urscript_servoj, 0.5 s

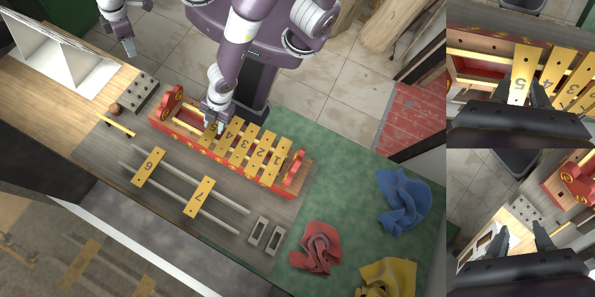R joints 16 -3 32 114 0 37 18, 340 -267 1016, -1 0 -100, 56 83 0, 50. L joints -22 19 37 107 -20 10 43, 389 71 898, 15 0 -99, -2 100 0, 40. Torso joints 732. Base. Camera 716 249 1675, -33 -14 -93, -50 87 5
servoj([0.2735, -0.0465, 0.5524, 1.9909, 0.0033, 0.6508, 0.3200]) # right
rq_move(120) # right
servoj([-0.3839, 0.3254, 0.6454, 1.8631, -0.3508, 0.1768, 0.7492]) # left
rq_move(148) # left
set_torso([0.732])
set_base([0.000, 0.000, 0.0000])

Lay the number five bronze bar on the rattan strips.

servoj([-0.3851, 0.3279, 0.6804, 1.8408, -0.3890, 0.1617, 0.7894]) # left
rq_move(254) # left
set_base([0.000, 0.000, 0.0001])
